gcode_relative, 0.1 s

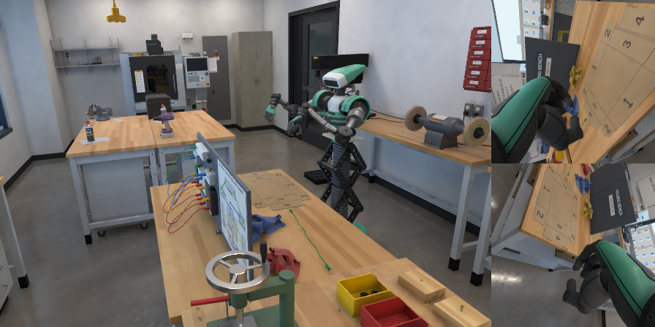R 479 -227 304, 31 -14 -94, 42 91 0, 7, tips 17 32 107, 18 63 108, 6 43 74, -10 40 66, -22 39 60. L 481 213 298, 11 61 -79, -99 17 -1, 7, tips 17 -32 106, 18 -63 108, 6 -44 74, -10 -40 66, -21 -40 59. Base. Camera 1519 2241 854, -31 -90 -31, -94 33 -4

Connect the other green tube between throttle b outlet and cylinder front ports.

T1 G91 G1 X0.0 Y0.0 Z0.0 A0.0 B0.0 C0.0 S6.5
M100 (base) -0.4 6.3 -0.6
